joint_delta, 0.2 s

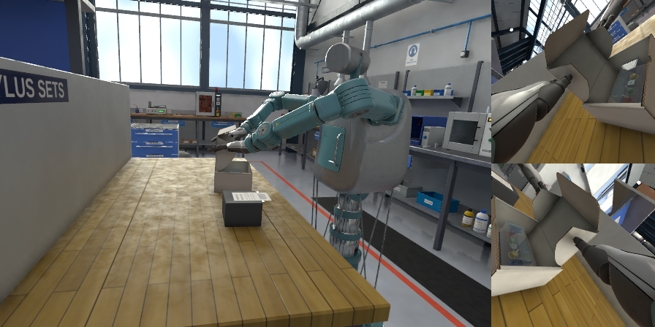R joints 107 60 -123 113 21 -24 74, 546 -219 120, 35 13 -93, 81 46 37, 29, tips 59 103 74, 26 140 102, 4 153 102. L joints 105 39 -124 92 66 -5 31, 597 116 117, 28 -24 -93, -63 68 -37, 30, tips 58 -103 74, 24 -143 97, 4 -153 102. Torso joints 357. Base. Camera 767 1152 365, -21 -95 -21, -98 21 5

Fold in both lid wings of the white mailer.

R534483457463534582450500t500500499i500503496m500500500 L606401296449514674583501t502500500i502500500m500500501 B500500500
